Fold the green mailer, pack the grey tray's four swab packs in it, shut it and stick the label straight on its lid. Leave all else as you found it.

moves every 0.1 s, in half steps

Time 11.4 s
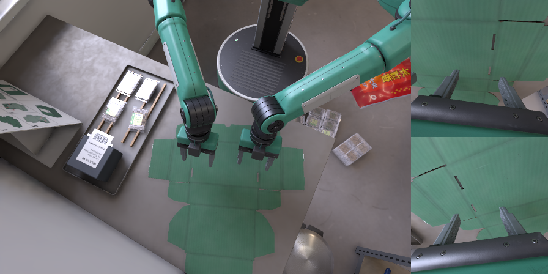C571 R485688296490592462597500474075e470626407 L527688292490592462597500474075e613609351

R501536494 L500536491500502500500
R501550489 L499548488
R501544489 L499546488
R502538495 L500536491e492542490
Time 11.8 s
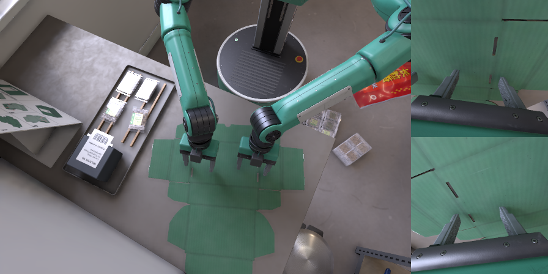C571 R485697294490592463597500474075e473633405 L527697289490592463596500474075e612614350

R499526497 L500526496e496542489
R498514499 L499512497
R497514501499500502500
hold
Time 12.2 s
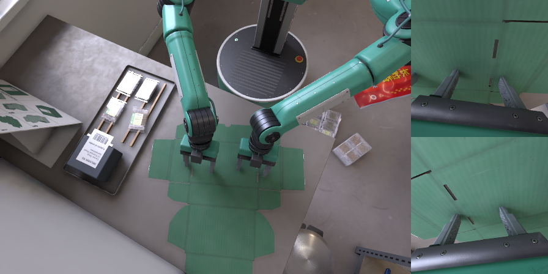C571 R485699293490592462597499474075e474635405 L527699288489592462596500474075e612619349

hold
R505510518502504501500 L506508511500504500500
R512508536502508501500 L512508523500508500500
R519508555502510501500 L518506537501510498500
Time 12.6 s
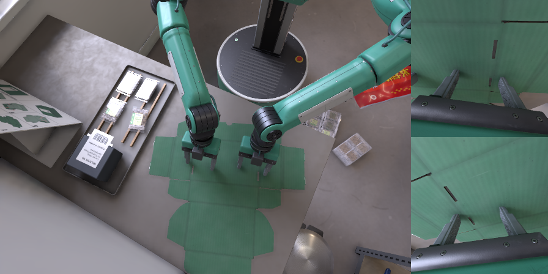C571 R486699295489591461596499471075e470632406 L528699290488592462596500471075e614618349

R523508565504512502500e469464519 L523506546503512499500
R528510574504514500500e475460517 L525506551503514499500
R530510579504514500500 L527506556503516499500
R533508586504516500500 L528506559502516501500
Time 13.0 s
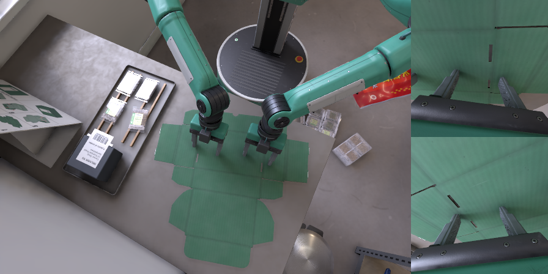C571 R491699309485591462592499462075e463622411 L533699299485592463592500462075e623614349

R534508588504516500500 L527506561503516499500
R534508590504516502500 L526506563503518499500
R534508588502516501500 L526506563503518499500e537490506
R533508586502516501500 L527506561503516499500e537494506
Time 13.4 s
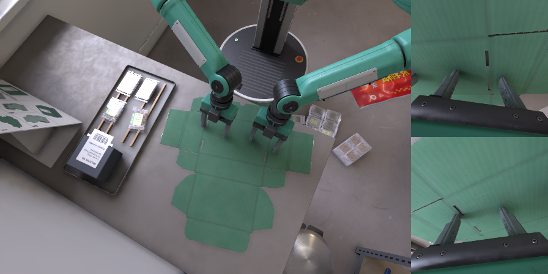C571 R498699326481592465587499451075e460613416 L538699311480592465587500451075e632612350

R532508583502516501500 L524506559503516499500e540510503
R530508575504514500500 L522506552503514499500e542524499
R529508571504512500500 L520506549503514499500e535520501
R525508562504512500500 L518504543503512499500
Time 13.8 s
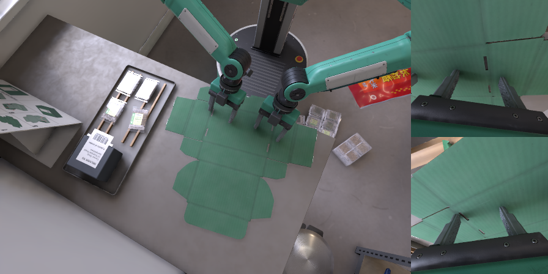C571 R504699340477592467581499442075e459607418 L543699321477592467581500442075e640613351

R520508553502510501500 L514504537503510499500
R511508534 L507504523
hold
hold
R501508507 L500504504
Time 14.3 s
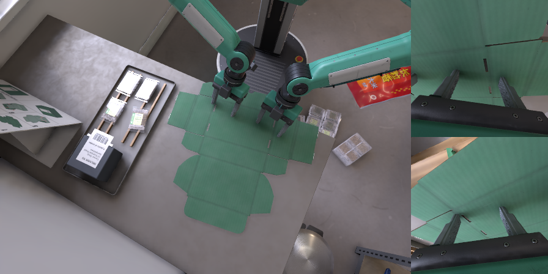C571 R507699346476591468579499438075e460605419 L545699325476592469579500438075e643613352

R502508510504500500500 L502504505
R511508520504504500500 L506504511500506500500
R521508536503510499500 L512504521500512500500
R532508550503514499500 L518504528502516501500
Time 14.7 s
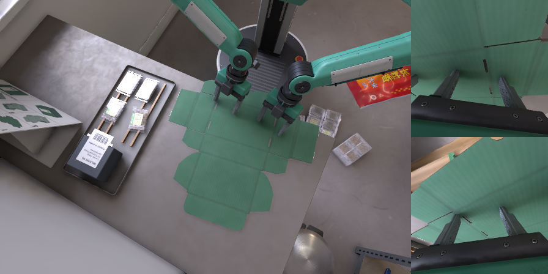C571 R509699350474592469575499434075e460605419 L546699328474592470575500434075e645614352

R540508558502518501500e526488490 L522504530503518499500
R541508560503520499500e530490487 L523504532503520499500
R541508560503520499500 L523504532502520501500
R535506553503518499500 L519504531502516501500
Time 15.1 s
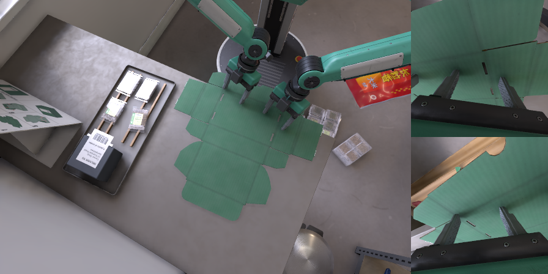C571 R517699360471591472567499425075e466601417 L550699333470592473566500425075e652614354

R528506544504514500500 L515504525503512499500
R518506528 L508504517503508499500
hold
hold
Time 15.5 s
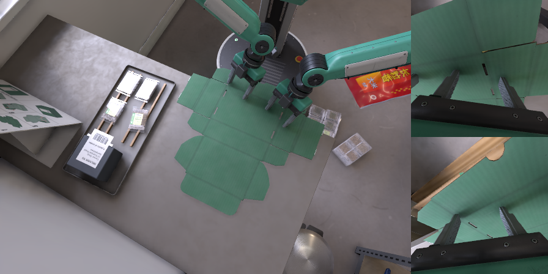C571 R520699365469592475561499421075e468600416 L552700336469592475561500421075e655615355

hold
R503506508503502499500 L499504502503502499500
R507506510502504501500 L500504500502506501500
R508506510502506501500 L499504497500506500500
R507504508 L501498494502504501460
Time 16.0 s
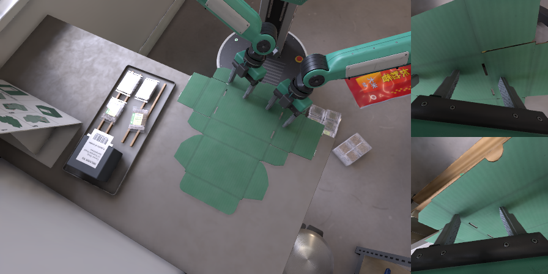C571 R521699366468591475559499419075e469600416 L552700336468592476559500419075e656615355

R505494509504502500500 L503470475509496500460
R505482509504500500485 L507444457517486501460
R506476507502496501500 L507448446533470504460
R505478502499492502500 L508474444549454507469
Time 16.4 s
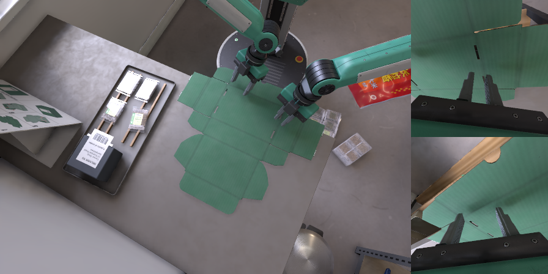C571 R523697367468592477559500419060e470599417 L553692328469594486567511427010e657614356

R506488496497486501500 L505492441560446508500e481528485
R508496493497480501500 L504496438562444509500
R508498493497478501500 L504496438562444509500
R508498493499478502500 L505496441560444508500
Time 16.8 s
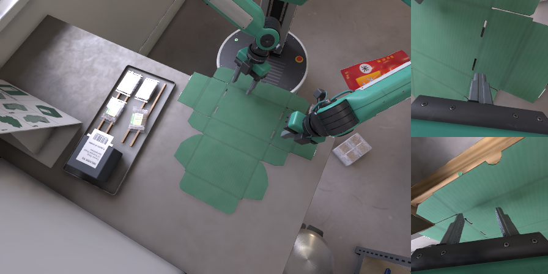C571 R524695365470591472567500426060e469598417 L554691316465593512586537464000e654621353

R508498493498480504500 L505496441560446508500
R508500493497482503500 L505496441560446508500
R509500491497480501500 L505496441560446508500
R507500490497480501500 L504496438561444506500
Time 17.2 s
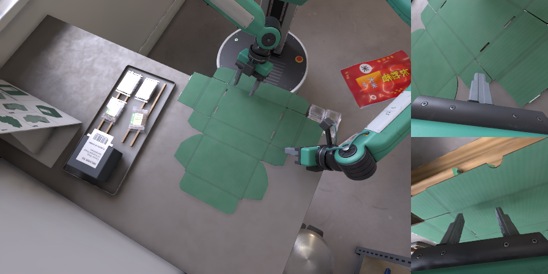C571 R526695363473590466578500438060e469598417 L556690301449578537586545525000e647631349

R506498492497480501500e502498501 L504496438561444506500e449548486
R507498494497482501500e502498501 L503498440560444508500
R507498494497484501500 L491508448561448506500
R505500494497488501500 L476522461562454504500
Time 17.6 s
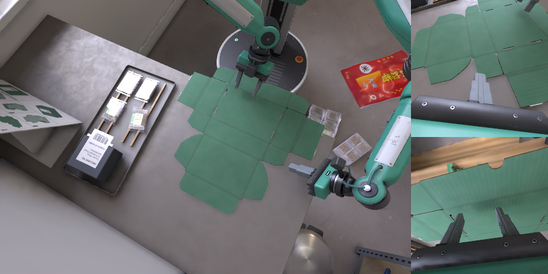C571 R527695361477589462585500448060e469598417 L557690290431559543567530568000e637641347

R501506498499492502500 L461534475556464503500
R499512502 L458536490545474503500
R501516503 L471524500526486501500
R499516502
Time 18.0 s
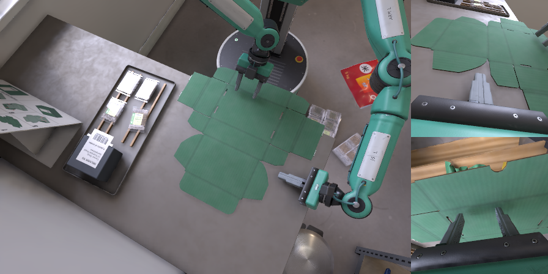C571 R528698360478589460588501452060e470599416 L549698285420541544548500587000e624654346

R499516502 L499496506
R499516502
R499512502
hold
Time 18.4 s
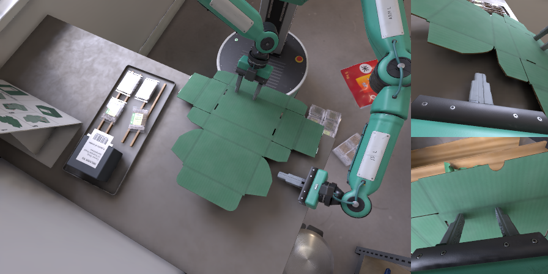C571 R528701360478589460588500452060e470601415 L549697285420541544548500588000e624654346

hold
hold
hold
hold
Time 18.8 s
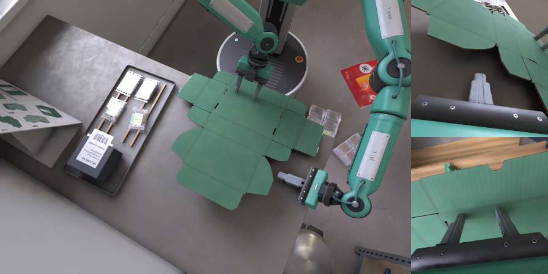C571 R528701360478589460588500452060e470601415 L549697285420541544548500588000e624654346

hold
hold
hold
L465496524
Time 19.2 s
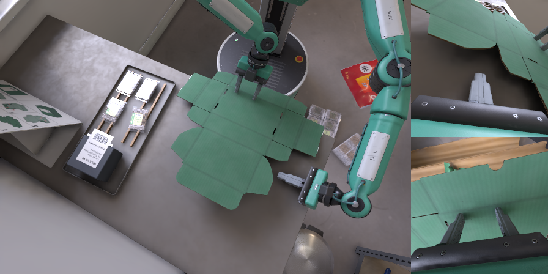C571 R528701360478589460588500452060e470601415 L549697285420541544548500588000e624654346

L430496543
L412496554
R498500504500500500520 L418496549e486490498
R498492504 L448492531
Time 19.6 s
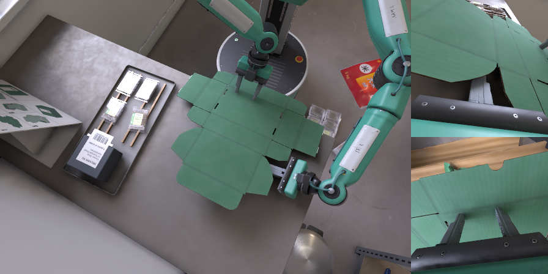C571 R528701360478589460588500452060e470601415 L533697294420541544548500587000e626651346

R500480500497500501500 L481488513
R509468489486500507500
R521466472474500514500
R540472432465500519500
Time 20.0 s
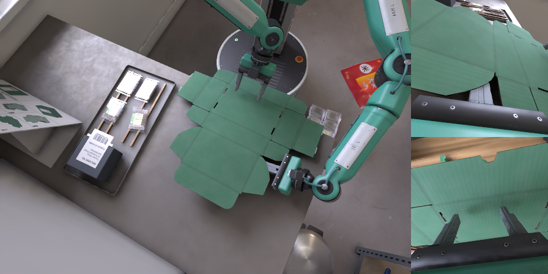C571 R530696357474583452588500452080e475597415 L531696295420541544548500588000e626650346

R551482398461500522500
R537498409465500519500e582538460
R515514443471500515500e536554468
R497528477481500507500e498566475
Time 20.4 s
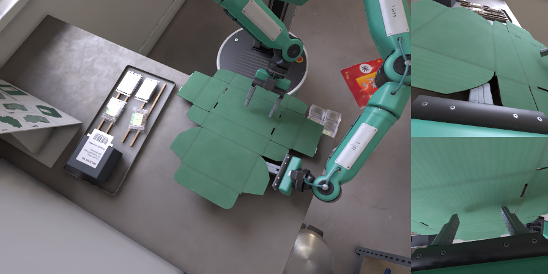C571 R537695340463566434587501451080e490603408 L531696295420541544548500588000e626650346

R497536497492498503500e483566479
R498526504e486546487
R498522504 L499496502
R497520501504500500500
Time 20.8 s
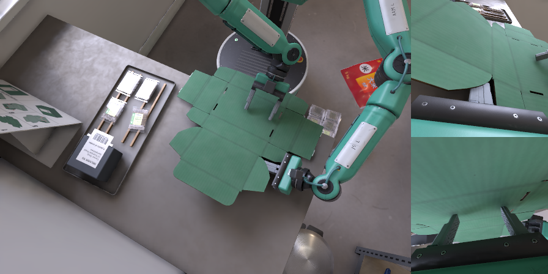C571 R537698339462561430588499452080e487611405 L531696296420541544548500588000e626650346

hold
L499492502502502501500
L494480508504506506500
L492470518508512512500
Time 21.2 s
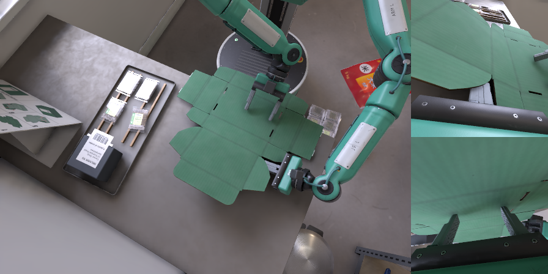C571 R537698339462561430588499452080e488611405 L531696296420540545549500587000e625650346

L497462531507520510500
R494520504 L503460541503528503500
L512470545500532500500
L516486547500532500500
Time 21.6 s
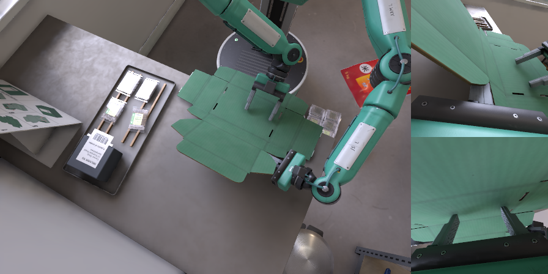C571 R537698339462561430588499452080e488611405 L533689302428535560564500577000e622649346

L520488549502520501500
L521482551502508501500e553478500
L527482552
L525490551
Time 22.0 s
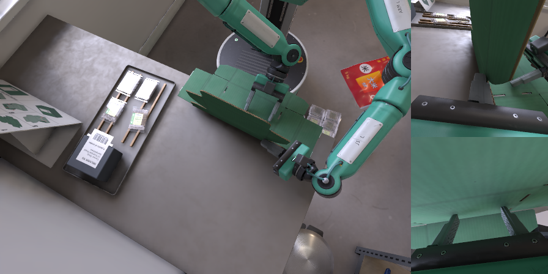C571 R537698339462561431588499452080e487611405 L537686311433534566570500571000e631646346

L522496543
L518502537
L516508532
L515512531
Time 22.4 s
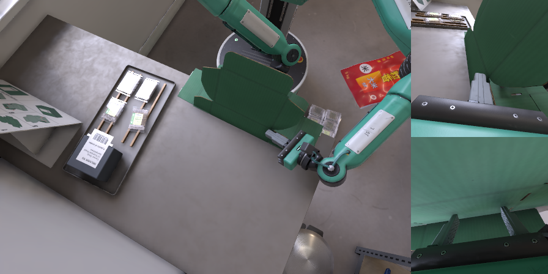C571 R537698339462561431588499452080e487611405 L541687318433534566570500571000e641644347

L514514528
L512514523
L507510514
L502502501
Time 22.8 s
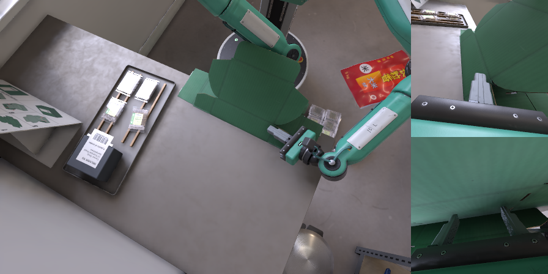C571 R537698339462561431588499452080e487611405 L543689322433534566570500571000e645645348

L494494464
L490490425496502500500e417502484
L492500422471504506500e434494490
L502512442446506513500
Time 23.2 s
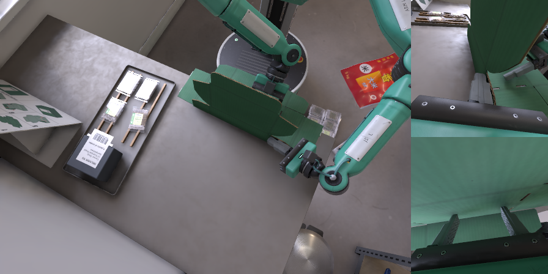C571 R537698338462561431588499452080e487611405 L542688310433537564571507570000e634645346

L512522459433508518500
L515526463430510519500
L512522468432518519500
L513516475439528518500
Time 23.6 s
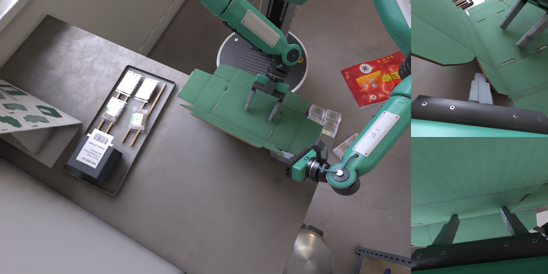C571 R537698339462561431588499452080e488611405 L544692303431554549572543554000e640644347

L516512483444544516500e480496495
L519508491449558514500
L519504493449566514500
L518504495452562513500
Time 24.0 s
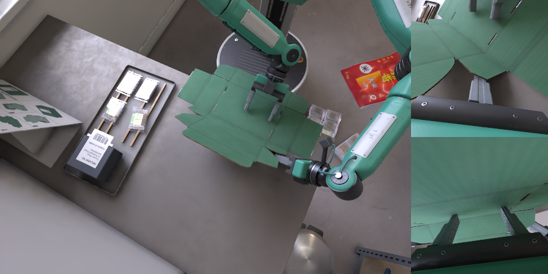C571 R537698339462561431588499452080e487611405 L548695299440564548575565506000e635643346

L512502497470538508500
L506500501
hold
L499500502500500500500
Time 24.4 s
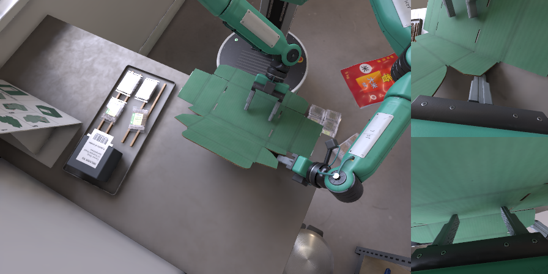C571 R537698339462561431588499452080e487611405 L550696298448570549570568477000e633643346

hold
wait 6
L507484527509502495500
L515468553515502491500
L515458564512502492500
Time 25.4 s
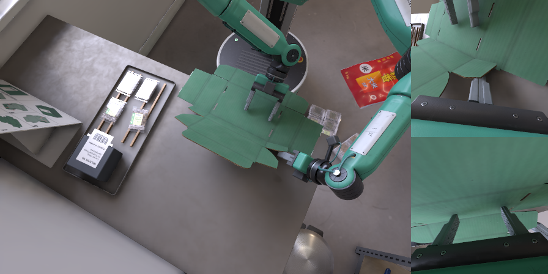C571 R537698339462561431588499452080e487611405 L551693303450569553572567480000e637641347

L504460563e542468508
L480466559e527474508
L459476556e507486503
L443492544e478500495
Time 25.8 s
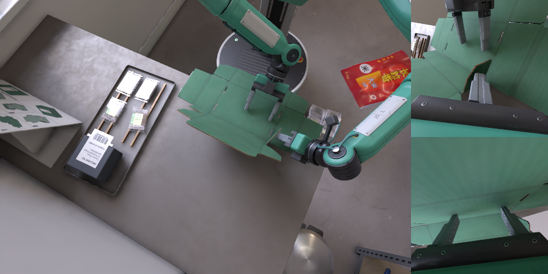C571 R537698339462561431588499452080e487612405 L550687314451569554573566481000e643636348

L436502530e462504492
L442512515e454512490
L454516503e459510494
L477512498e473508496
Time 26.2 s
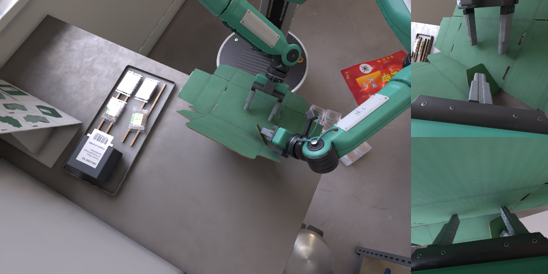C571 R537698339462561431588499452080e488611405 L538688319452568555573566481000e636637347

L496502500
L528486502
L559478501
L586476484
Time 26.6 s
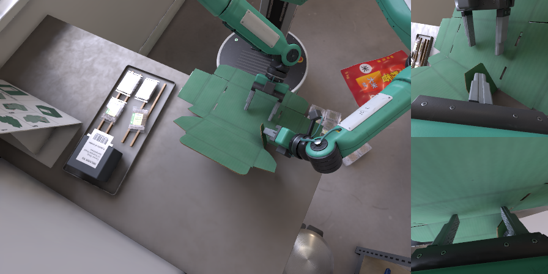C571 R537698339462561431588499452080e488611405 L542687319452568554573566481000e641636347

R498514504507500499500 L596484478
R497516503520500489500 L590492515e576494521
R495516502535500481500 L576502565498500499500e595490532
R494518504544500476500 L561506594487500499500e609486545
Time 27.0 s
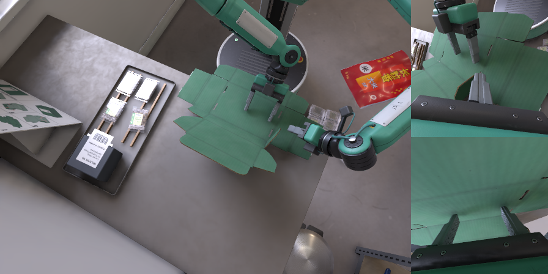C571 R537699338466571438587499451080e484611406 L561685322451569554573566481000e658634352

R497518503544500476500 L549512595475500497500e599490547
R496518505542500475500 L532514589458500496500e586484548
R498518505542500475500 L518518585445500495500e574476549
R498518505542500475500 L512518585437502493500
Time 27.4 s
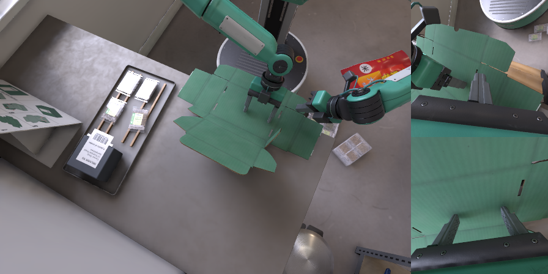C571 R537699338478588458587499451079e476616407 L568688338452580537574559467000e678630363

R498518504542500475500 L510518584437502493500
R498518504542500475500 L506516584438500491500
R498518504540502474500 L498520587440496488500
R499516502540502474500 L480524592444490479500
